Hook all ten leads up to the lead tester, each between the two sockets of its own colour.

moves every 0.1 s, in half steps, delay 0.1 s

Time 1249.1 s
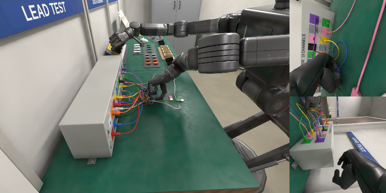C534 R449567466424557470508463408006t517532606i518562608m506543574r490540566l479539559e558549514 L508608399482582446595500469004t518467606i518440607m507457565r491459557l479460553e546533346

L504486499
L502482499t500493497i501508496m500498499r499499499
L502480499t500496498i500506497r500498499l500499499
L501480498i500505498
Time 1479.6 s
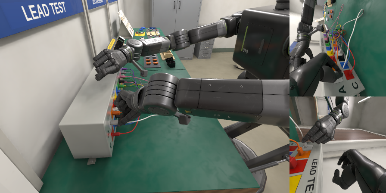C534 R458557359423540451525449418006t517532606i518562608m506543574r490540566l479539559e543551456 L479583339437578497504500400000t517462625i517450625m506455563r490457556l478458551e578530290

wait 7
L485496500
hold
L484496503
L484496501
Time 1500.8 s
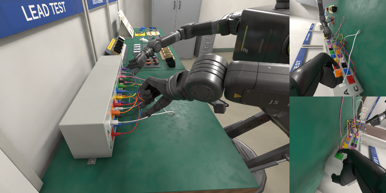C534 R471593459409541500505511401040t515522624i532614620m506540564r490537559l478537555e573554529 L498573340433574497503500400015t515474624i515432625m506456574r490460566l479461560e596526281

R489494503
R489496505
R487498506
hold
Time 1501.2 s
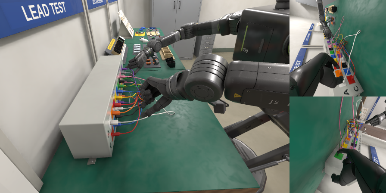C534 R471593459409541499506511401040t515522624i533614619m506540564r490537559l478537555e573554529 L498573340433574497503500400015t515474624i515432625m506456574r490460566l479461560e596526281

R489496503
hold
hold
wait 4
R487496506
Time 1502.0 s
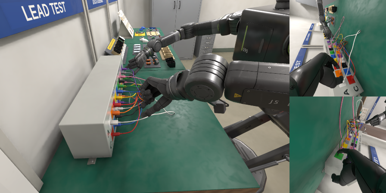C534 R471593460409541499506511401041t515522624i533614619m506540564r490537559l478537555e573554529 L498573340433574497503500400015t515474624i515432625m506456574r490460566l479461560e596526281

R486494508
hold
hold
R487494506
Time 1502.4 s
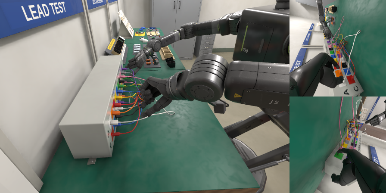C534 R470593460409541499506511401041t515522624i533615619m506540564r490537559l478537555e573554529 L498573340433574497503500400015t515474624i515432625m506456574r490460566l479461560e596526281

R485494507
R486494508
R486496508
R486498508i495494503
R487498506
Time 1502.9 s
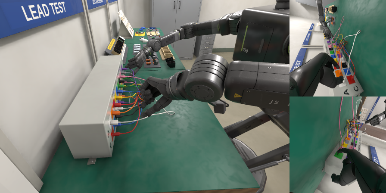C534 R470593460409541499506511401042t515522624i534616618m506540564r490537559l478537555e573554529 L498573340433574497503500400015t515474624i515432625m506456574r490460566l479461560e596526281

R487496504
hold
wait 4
R490498503
R496500501
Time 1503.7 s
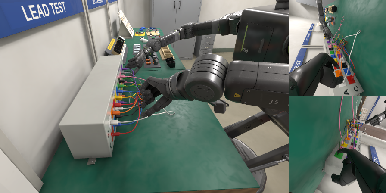C534 R470593460409541499506511401042t515522624i534616618m506540564r490537559l478537555e573554529 L498573340433574497503500400015t515474624i515432625m506456574r490460566l479461560e595526281

R502502499
R506502500
R511500501
R518498503
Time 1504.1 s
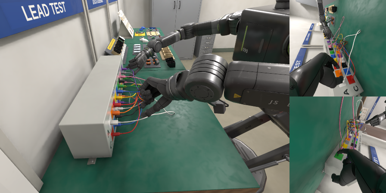C534 R471593459409541500505511401040t515522624i531612620m506540564r490537559l478537555e573554529 L497573340433574497504500400015t515474624i515432625m506456574r490460566l479461560e596526281

R524498503
R530498503
R532498501
R527496498
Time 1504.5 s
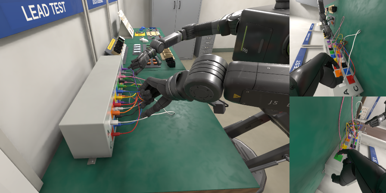C534 R475593459409540501504510401039t515521624i529610621m506540564r490537559l478537555e577556531 L497573340433574497503500400015t515474624i515432625m506456574r490460566l479461560e596526280

R516496497
hold
hold
hold
hold
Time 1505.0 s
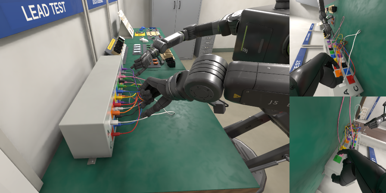C534 R479593459409540501504510401039t515521624i529610621m506540564r490537559l478537555e579557532 L497573340433574497503500400015t515474624i515432625m506456574r490460566l479461560e596526281

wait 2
R505498496505510503500
R506498494508522506500
R506498492509532510500e513586467
R503494495509534510500e509582460
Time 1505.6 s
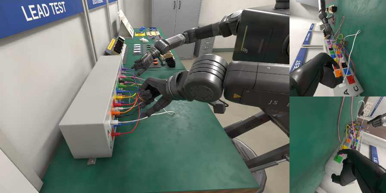C534 R479593459408538511494514401039t515521624i529610621m506540564r490537559l478537555e580562531 L497573340433574497503500400015t515474624i515432625m506456574r490460566l479461560e596526281

R498494499509526508500
R492494500
R487498500
R490498501
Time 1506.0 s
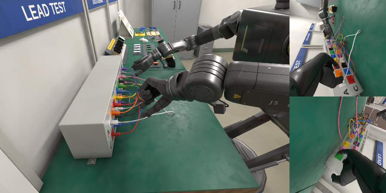C534 R478592459409534526479518404039t515521624i529610621m506540564r490537559l478537555e580574525 L497573340433574497504500400015t515474624i515432625m506456574r490460566l479461560e596526281

R494498500
hold
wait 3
R498498501
R494498500
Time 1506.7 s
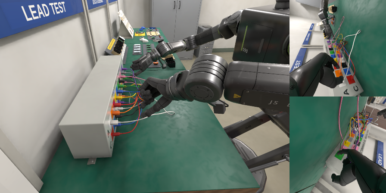C534 R477592459409533525480518404039t515521624i529610621m506540564r490537559l478537555e579574524 L497573340433574498503500400015t515474624i515432625m506456574r490460566l479461560e596526281

R492498500
R492496500
R494496500
R494494500
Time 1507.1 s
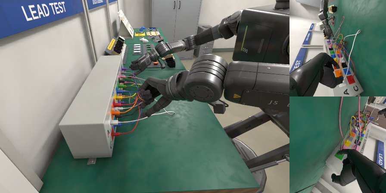C534 R475592459409533525480518404038t515521624i529609622m506540564r490537559l478537555e578573523 L497573340433574497503500400015t515474624i515432625m506456574r490460566l479461560e596526281

R494494500
R492494502
hold
R497498505
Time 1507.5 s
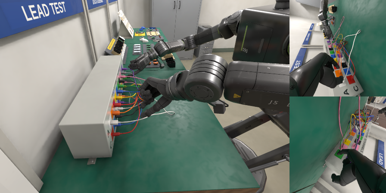C534 R473592459409533525480518404038t515521624i529608622m506540564r490537559l478537555e577573523 L497573340433574497503500400015t515474624i515432625m506456574r490460566l479461560e596526281

R499498502
R498500501
R499498498
R499496498
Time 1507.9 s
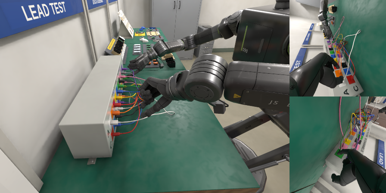C534 R473592459409533525480518404038t515521624i529609622m506540564r490537559l478537555e577573523 L497573340433574497503500400015t515474624i515432625m506456574r490460566l479461560e596526281

hold
R501496502
hold
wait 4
R502498506
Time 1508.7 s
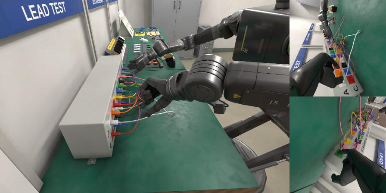C534 R472592459409533525480518404038t515521624i529609622m506540564r490537559l478537555e577572522 L497573340433574497503500400015t515474624i515432625m506456574r490460566l479461560e596526281

R505496509
R511496509
R518498505
R526500503
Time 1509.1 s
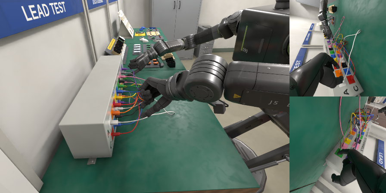C534 R473591460409533525480518404038t515521624i529609622m506540564r490537559l478537555e577572523 L497573340433574497503500400015t515474624i515432625m506456574r490460566l479461560e596526281

R529498500
R528490502
R522484504
R514486504
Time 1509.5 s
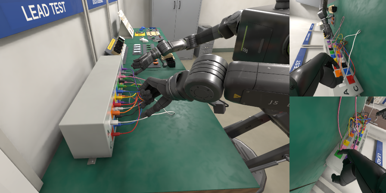C534 R478590461409533525480518404039t515521624i529609622m506540564r490537559l478537555e580572526 L497573340433574498503500400015t515474624i515432625m506456574r490460566l479461560e596526281

R507494502
hold
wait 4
R500506492
R498512486
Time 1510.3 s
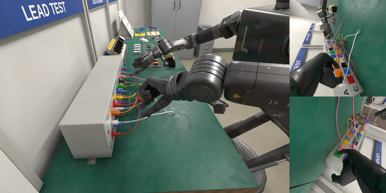C534 R480590461409533525480518404039t515521624i529609622m506540564r490537559l478537555e581572527 L497573340433574497503500400015t515474624i515432625m506456574r490460566l479461560e596526281

R495514485
R493508490
R492504494
R491500498
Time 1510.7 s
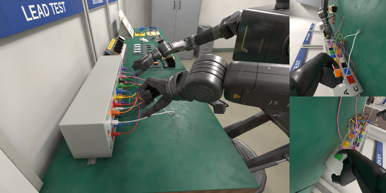C534 R478592458409534525480518404039t515521624i529609622m506540564r490537559l478537555e580574524 L497573340433574497503500400015t515474624i515432625m506456574r490460566l479461560e596526281

R492498500
R492496500
R492496500
R494496500
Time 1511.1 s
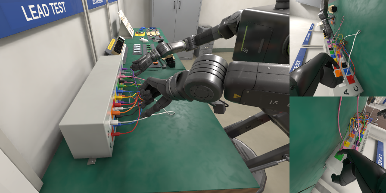C534 R476592458409534525480518404039t515521624i529610622m506540564r490537559l478537555e579574523 L497573340433574497503500400015t515474624i515432625m506456574r490460566l479461560e596526281

R492498502
R490498503
R490498503
hold
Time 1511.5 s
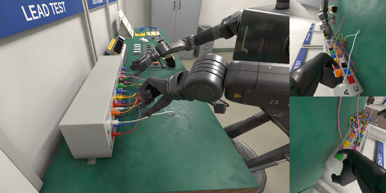C534 R476592458409534524481518403038t515521624i531609622m506540564r490537559l478537555e578573523 L498573340433574497503500400015t515474624i515432625m506456574r490460566l479461560e596526281

hold
hold
hold
R490496503
R489494503
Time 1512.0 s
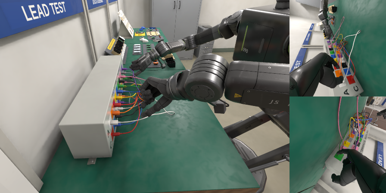C534 R476592458409534524482518403039t515521624i531609621m506540564r490537559l478537555e578573523 L498573340433574497503500400015t515474624i515432625m506456574r490460566l479461560e596526281

hold
R487494504
hold
R485494505
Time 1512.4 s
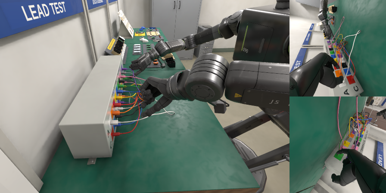C534 R475592458409535523482518403039t515521624i533610621m506540564r490537559l478537555e577572523 L498573340433574497503500400015t515474624i515432625m506456574r490460566l479461560e596526281

R484494503
hold
hold
R485498500
R484498501
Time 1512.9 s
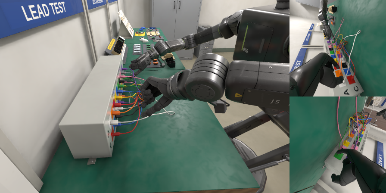C534 R475592458409535523483518403039t515521624i534610621m506540564r490537559l478537555e577571524 L498572340433574497503500400015t515474624i515432625m506456574r490460566l479461560e595526281

R484498503
hold
R482498503
hold
R484496503
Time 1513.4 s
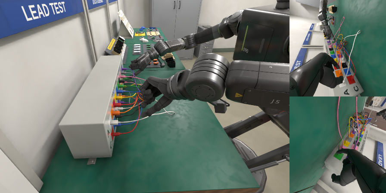C534 R475592458409535522483518403039t515521624i535611621m506540564r490537559l478537555e577571524 L498572340433574497503500400015t515474624i515432625m506456574r490460566l479461560e596526281

R484496501499508504500
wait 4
R484496503
R485494505
R483494505
R483494505
R485494505
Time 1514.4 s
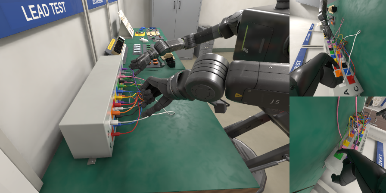C534 R475591458409535522483518403040t515521624i536611620m506540564r490537559l478537555e577571524 L498572340433574497503500400015t515474624i515432625m506456574r490460566l479461560e596526281

R485494505
R485494505
R483494505
hold
hold
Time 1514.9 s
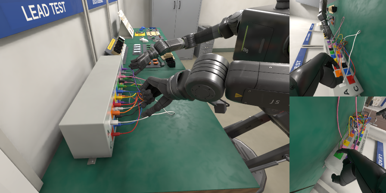C534 R474591459409535522483518403040t515521624i536613620m506540564r490537559l478537555e577570524 L498572340433574497504500400015t515474624i515432625m506456574r490460566l479461560e596526281

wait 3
R485492505
R485490505
R485490507
R483492507
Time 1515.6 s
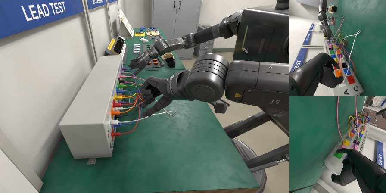C534 R474591459409535522483518403040t515521624i536614619m506540564r490537559l478537555e577570524 L498573340433574497503500400015t515474624i515432625m506456574r490460566l479461560e596526281

R483494507
R485498505
R484496503
R485494500
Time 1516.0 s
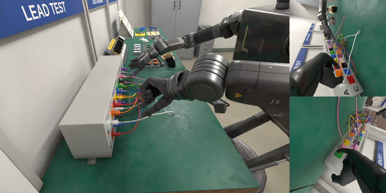C534 R474591459409535522483518403041t515522624i536614619m506540564r490537559l478537555e577570524 L498572340433574497503500400015t515474624i515432625m506456574r490460566l479461560e596526281

R486494502
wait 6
R485494505
R483494505
hold
